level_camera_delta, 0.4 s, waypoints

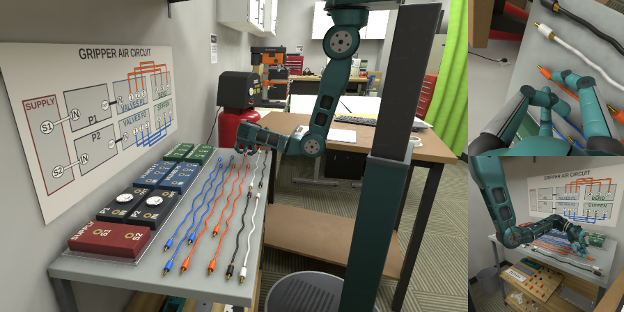R 58 452 1244, -1 82 57, -20 56 -80, 30, tips 0 29 107, 18 10 152, -18 10 152. Base. Camera 1350, 0 36 93, 100 0 0

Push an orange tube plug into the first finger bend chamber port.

R498519503500500501499t500500500i500500500m500500500 B500500500
